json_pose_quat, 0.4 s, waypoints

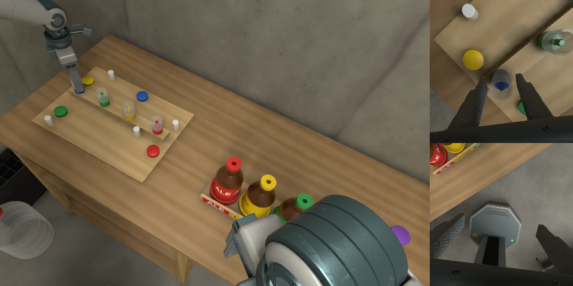R 442 -4 388, 0 0 -100, 0 -100 0, 128. L 230 819 73, 0 0 -100, 16 -99 0, 52. Base. Camera 334 -5 848, 28 48 -83, 92 -37 10
{"right": {"position": [0.442, -0.004, 0.388], "rotation": [0.001, 1.000, 0.000, -0.001], "gripper": 0.128}, "left": {"position": [0.230, 0.819, 0.073], "rotation": [0.001, 0.997, 0.079, 0.000], "gripper": 0.052}, "base": [0.000, 0.000, 0.000]}

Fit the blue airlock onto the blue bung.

{"right": {"position": [0.442, -0.003, 0.389]}, "left": {"position": [0.230, 0.819, 0.053], "rotation": [-0.002, 0.997, 0.082, 0.000]}}
